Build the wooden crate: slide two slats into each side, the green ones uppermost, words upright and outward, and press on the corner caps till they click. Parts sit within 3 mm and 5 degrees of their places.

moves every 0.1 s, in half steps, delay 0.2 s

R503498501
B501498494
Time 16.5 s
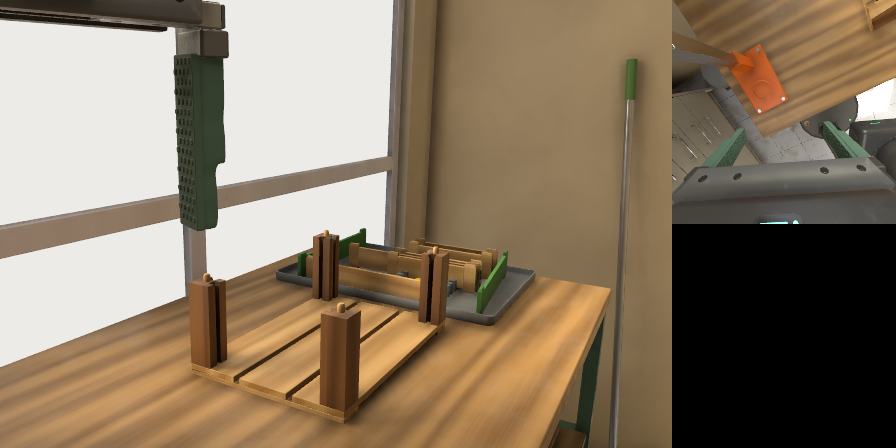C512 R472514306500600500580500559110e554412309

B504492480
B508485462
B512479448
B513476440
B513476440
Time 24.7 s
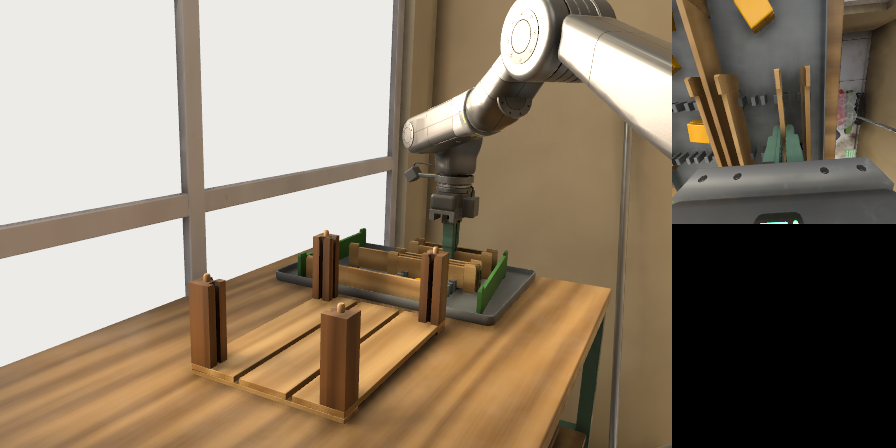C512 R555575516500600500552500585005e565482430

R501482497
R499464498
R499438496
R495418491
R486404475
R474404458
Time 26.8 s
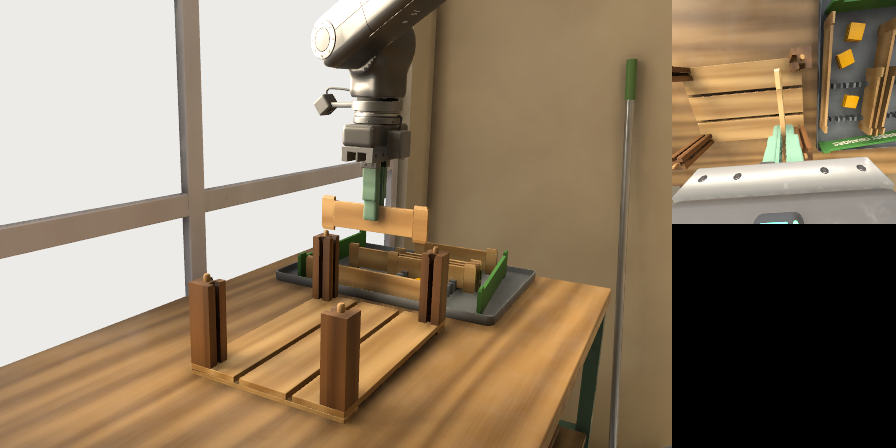C512 R511542446500600500551500586005e550430380

R441490403
R441490403
R443492403
R443492405
R445494410
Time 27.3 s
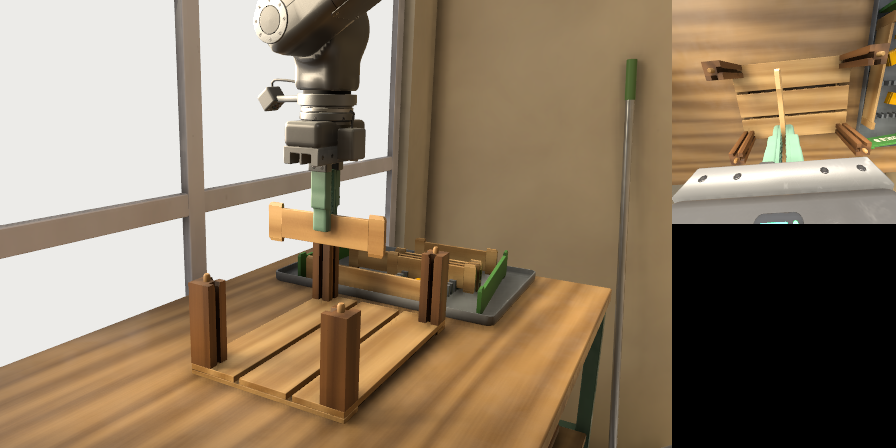C512 R494540420500600500551500586005e546426365

R455502424
R467510441
R481516466
R493516485
R501510496
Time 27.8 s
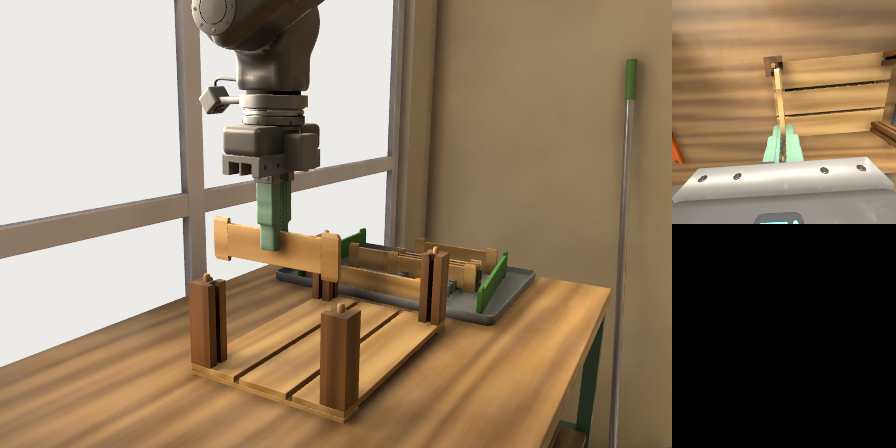C512 R483542402500600500551500586005e541426357

R501504497500498500500
R502500499
hold
hold
hold
hold
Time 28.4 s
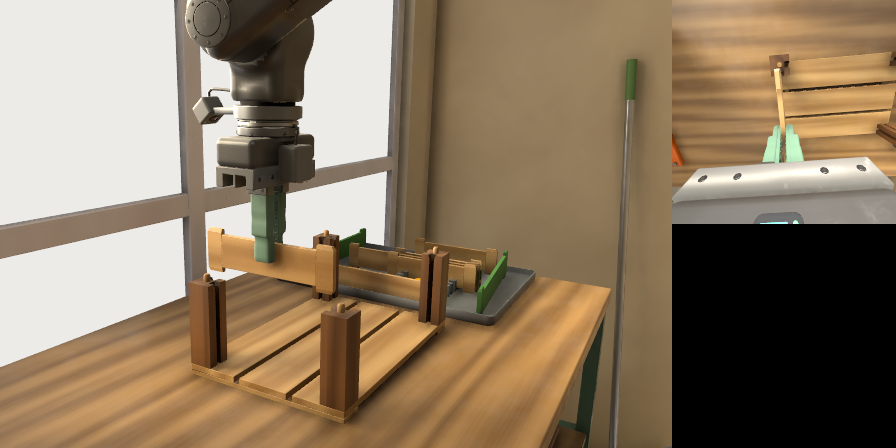C512 R483543401500600500550500587005e540427357

R504498501
hold
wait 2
R504504499496502495500
R503512497495502491500
R502520499496502493500
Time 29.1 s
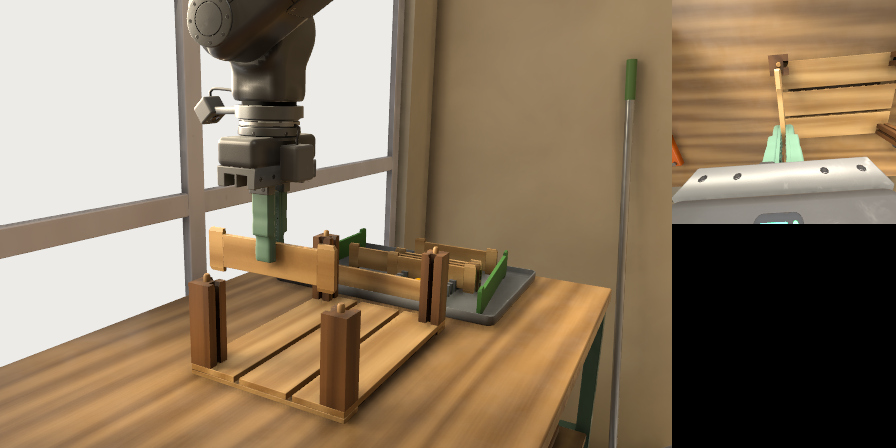C512 R483544402501600499550500586005e540427358

R504520499
R501514502
R498506501
R498506501504500505500
R502510499505500511500
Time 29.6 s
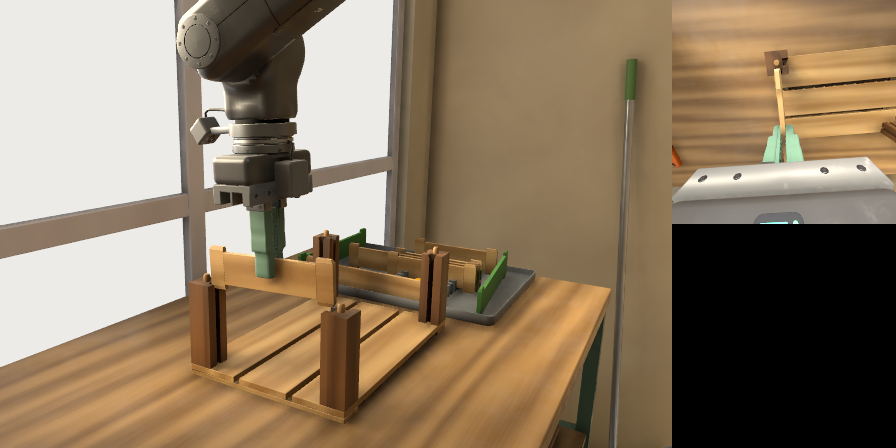C512 R483548402505600497551500586005e536430360

R504516499505500509500
R504522499
R504540499
R504556499
R504564499
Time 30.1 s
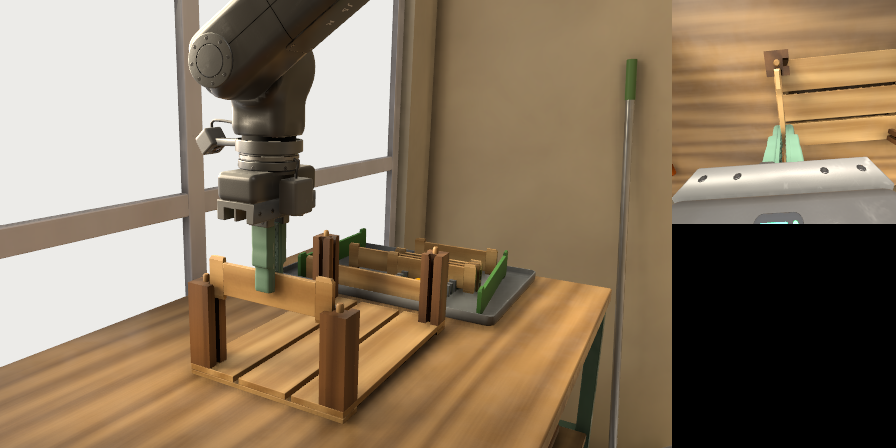C512 R483554402500600500551500586005e535431360

R504564499
R502556499
R502544499
R502528499
R504516499
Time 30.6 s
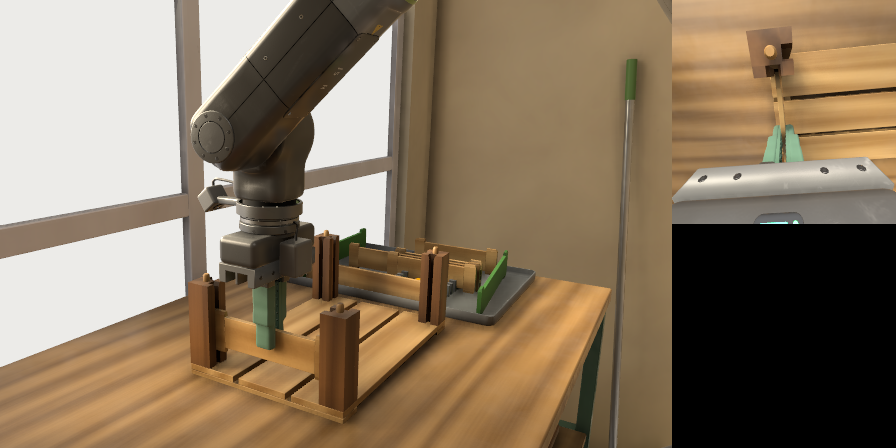C512 R483570402500600500551500586005e527439364

R504506499
hold
R502498499500500500500
hold
R502498499500500500516
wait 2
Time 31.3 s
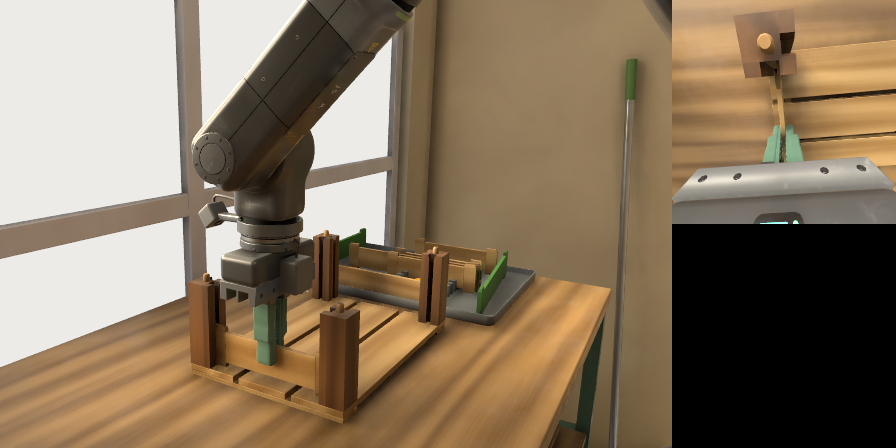C512 R483573402500600500551500586005e526440364

hold
R502496499
R502484499
R502468499
R505440503
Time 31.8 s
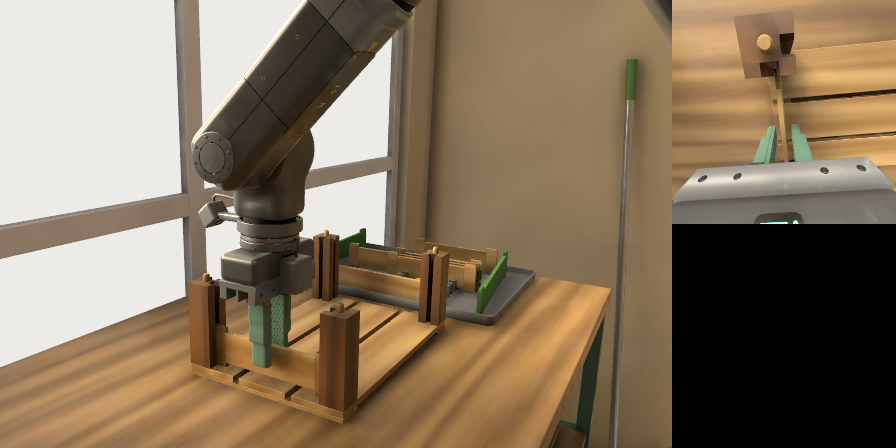C512 R483571402500600500551500586021e526440364

R509420510
R524418530
R537434551
R549460571
R557482583500502500500
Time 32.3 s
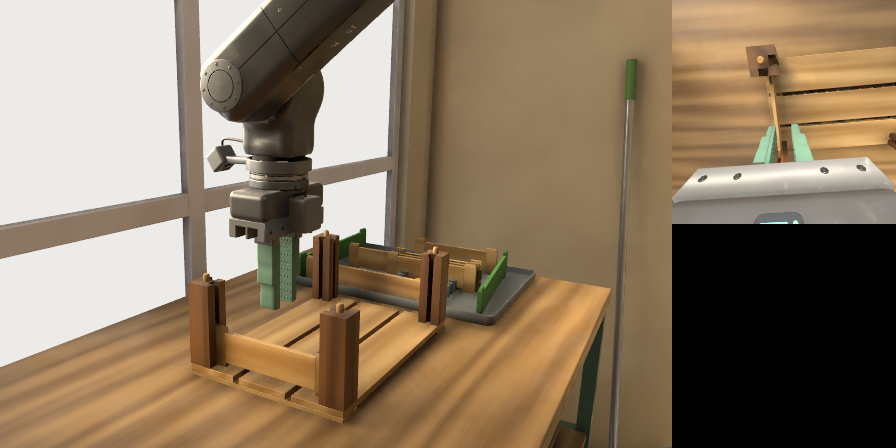C512 R487554408500600500551500586021e537431363

R561496590
R563502589
R563502589
R563500589502502499500
R563502589
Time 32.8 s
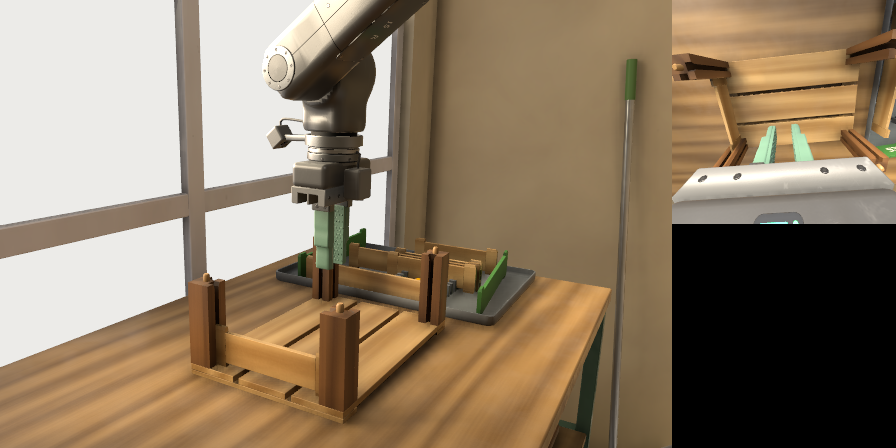C512 R503552432499600500552501586021e544432376

R561502588
R561502590500502500500
R561502588
R560502584
R556504579
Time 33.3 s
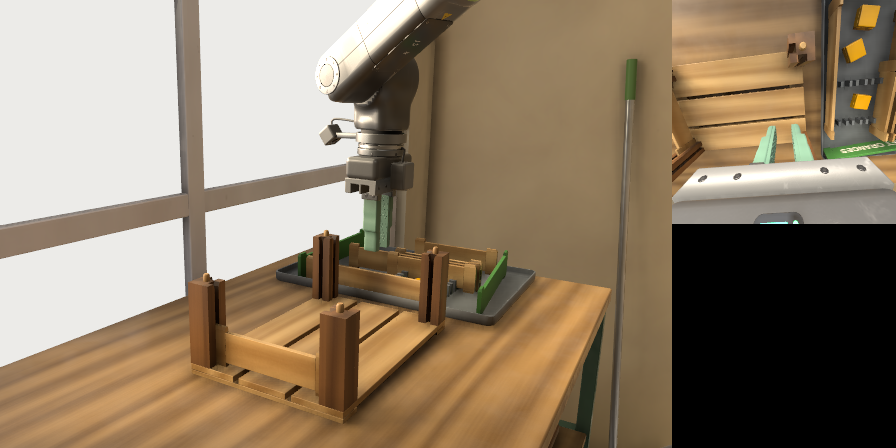C512 R520553458500600499553501585021e550437390

R545510566
R534518548
R518518526502502499500
R509518510
hold
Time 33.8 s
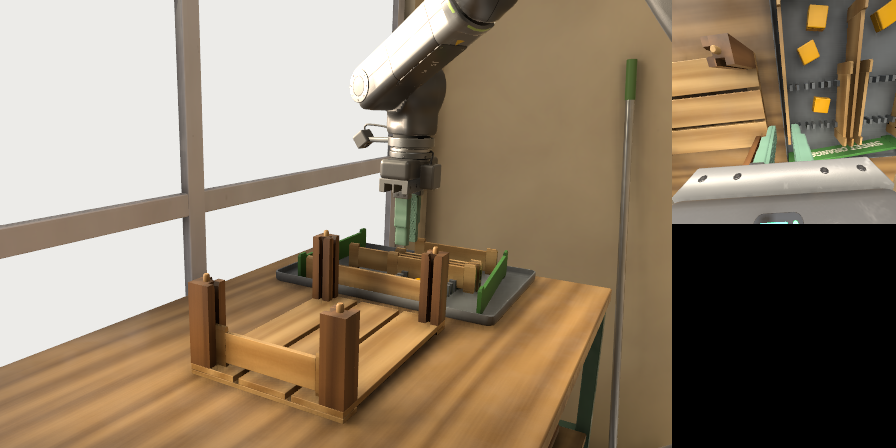C512 R529557471500600499554501584021e554443400

hold
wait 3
R499500498
hold
hold
R501498497
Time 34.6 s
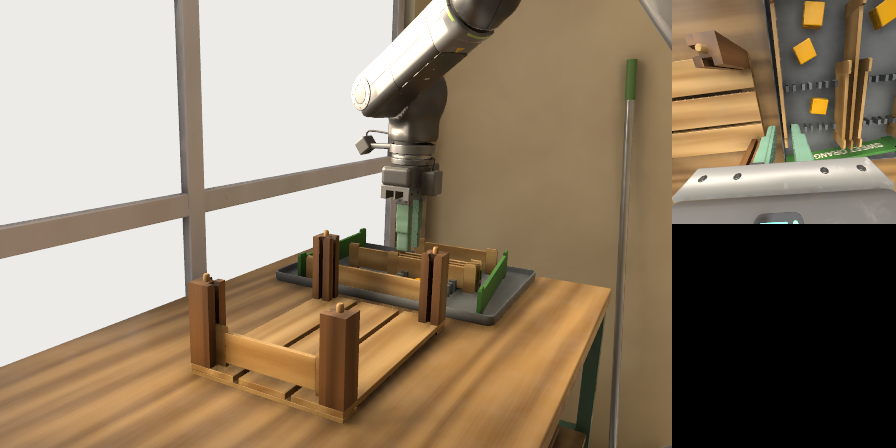C512 R529558472500600500554500584021e554444401

hold
R499500498
R496508501
R491522505500498500500
R486542509
R481556512
R484558509
R487548506500500500500
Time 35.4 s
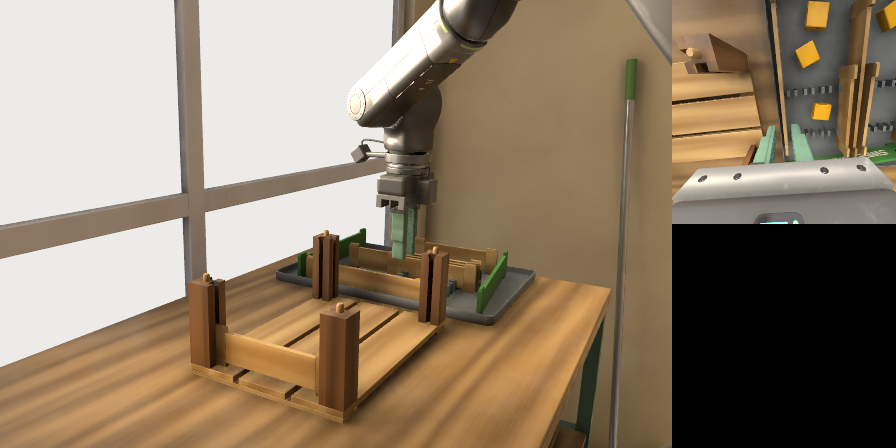C512 R527565473500600500553500585021e550450405

R495534504
R498520501
R502508499
hold
hold
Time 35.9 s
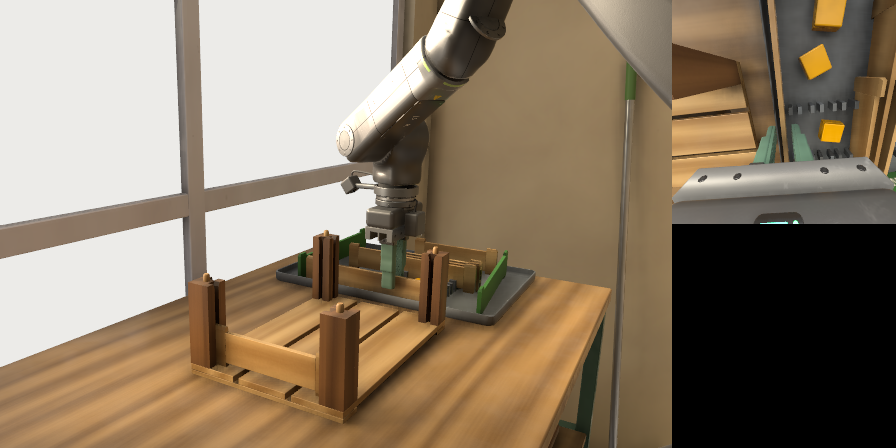C512 R524575475500600500553500585021e547456408

R500498500500500500479
hold
hold
R501498497
hold
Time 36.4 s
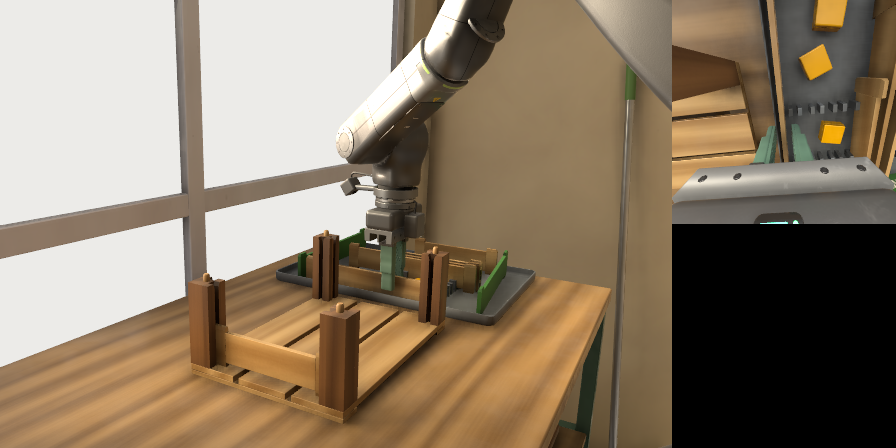C512 R524575475500600500553500585006e547456408

hold
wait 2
R501486497
R501470497
R501446497
R499428498500502500500
